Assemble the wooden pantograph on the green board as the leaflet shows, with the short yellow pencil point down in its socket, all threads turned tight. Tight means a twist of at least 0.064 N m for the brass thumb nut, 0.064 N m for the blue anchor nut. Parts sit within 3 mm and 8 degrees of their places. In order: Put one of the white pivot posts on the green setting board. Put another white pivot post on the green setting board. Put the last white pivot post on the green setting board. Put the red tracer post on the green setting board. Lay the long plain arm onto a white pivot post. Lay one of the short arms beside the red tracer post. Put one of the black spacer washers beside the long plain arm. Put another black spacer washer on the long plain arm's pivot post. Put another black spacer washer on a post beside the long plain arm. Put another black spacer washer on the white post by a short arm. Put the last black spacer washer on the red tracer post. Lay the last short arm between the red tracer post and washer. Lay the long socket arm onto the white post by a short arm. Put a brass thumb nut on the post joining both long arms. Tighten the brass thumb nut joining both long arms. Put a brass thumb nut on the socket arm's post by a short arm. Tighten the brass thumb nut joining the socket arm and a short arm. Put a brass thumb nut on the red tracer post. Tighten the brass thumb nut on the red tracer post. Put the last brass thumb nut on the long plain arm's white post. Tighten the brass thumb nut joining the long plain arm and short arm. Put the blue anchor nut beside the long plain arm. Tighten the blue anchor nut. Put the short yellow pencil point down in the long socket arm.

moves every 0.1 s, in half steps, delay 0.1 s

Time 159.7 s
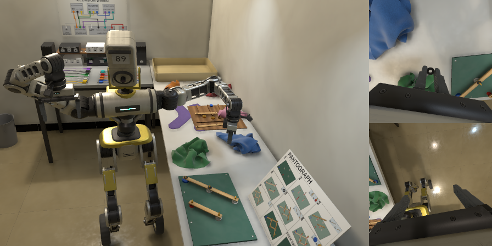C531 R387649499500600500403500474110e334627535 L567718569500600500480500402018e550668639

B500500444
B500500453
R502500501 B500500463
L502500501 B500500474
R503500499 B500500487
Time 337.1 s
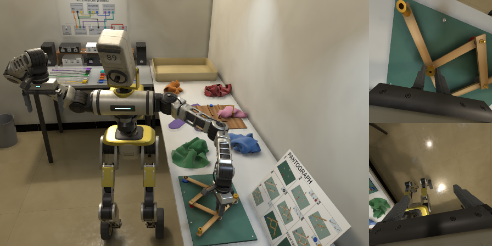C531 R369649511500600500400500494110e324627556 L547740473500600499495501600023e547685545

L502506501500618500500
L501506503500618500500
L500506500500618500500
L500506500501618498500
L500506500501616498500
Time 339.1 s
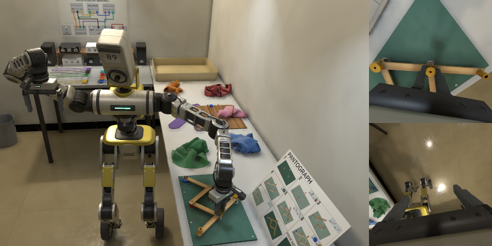C531 R369649511500600500400500494110e323627556 L547740473500600500417500444023e547682545

L500506500500538500500
hold
hold
L500502500502500501510
L499500502502492501500
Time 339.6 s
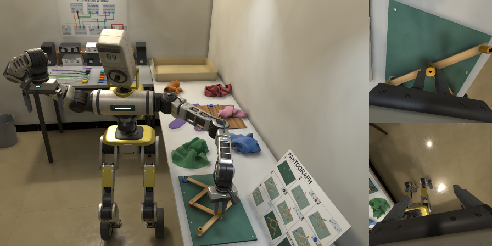C531 R369649511500600500400500494110e323627556 L547740473500600499403500478023e548682545

L500498500500452500500
L500496500498408499500
L500498500500386500500
L500500500500382500500
L500500500500382500500
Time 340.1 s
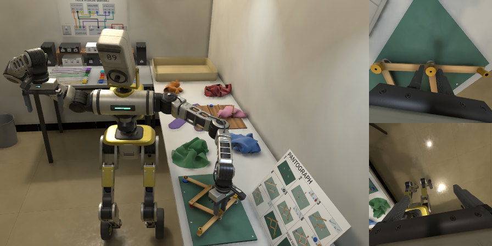C531 R369649511500600500400500494110e323627556 L547740473500600500429500429033e548682545

L500500500500382500500
L500500500500380500500
L498502499500380500500
L498500499500380500500
L500500500500382500500
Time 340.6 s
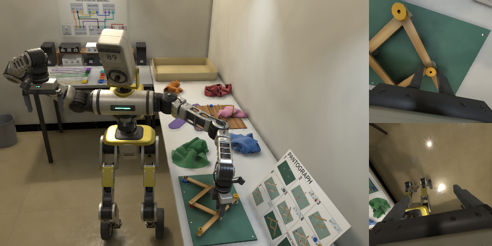C531 R369649511500600500400500494110e323627556 L547740473500600500530500405033e547683545

L502500501500382500500
L500500500500380500500
L500500500500380500500
L500500500500382500500e502496501
L500500500500382500500
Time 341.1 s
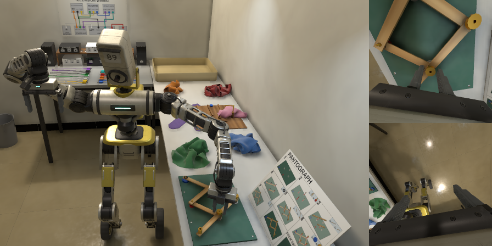C531 R369649511500600500400500494110e323627556 L547740473500600500600500494033e547684545

L500500500500380500500
L500500500500380500500
L500500500500382500500
L500500500500382500500
L500502500500382500500
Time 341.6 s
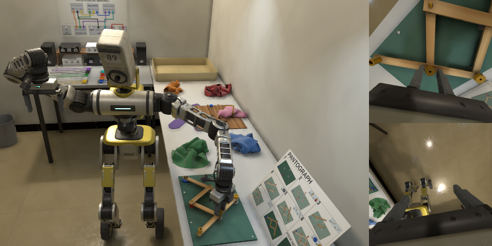C531 R369649511500600500400500494110e324627556 L547740473500600500551501586033e547685546

L500500500500380500500
L500500500500380500500
L500500500500382500500
L500500500500382500500
L500500500500380500500
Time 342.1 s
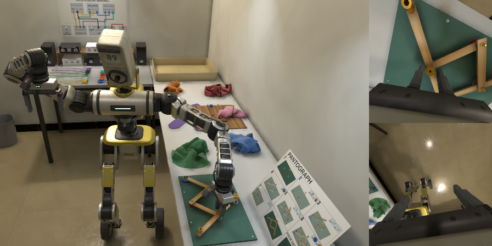C531 R369649511500600500400500494110e324627556 L547740473500600499447501585033e547686546

L500500500500388500500
L500500500500430500500
L500500500500474500500
hold
hold
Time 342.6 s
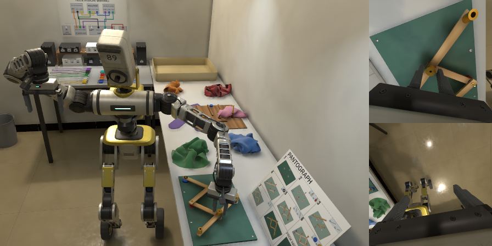C531 R369649511500600500400500494110e324627556 L547740473501600500407501536033e547687545

L500500500500500500467
hold
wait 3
L500504500
L500506500500508500500
L500506500502550501500
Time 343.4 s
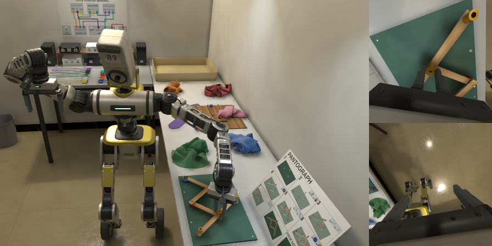C531 R369649511500600500400500494110e324627556 L547740473501600500407501536023e547687545

L500506500502594501500
L500506500500614500500
L500506500500620500500
L500506500500620500500
L500506500500620500500
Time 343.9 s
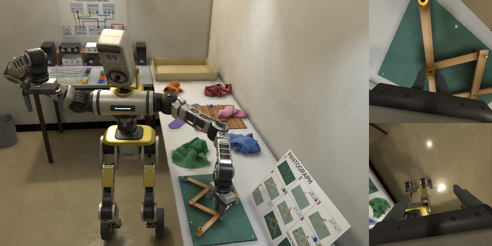C531 R369649511500600500400500494110e324627556 L547740473500600500458501591023e547686545

L499506502500620500500
L499506502500622500500
L500506500502622501500
L500506500502620501500
L499506502500620500500
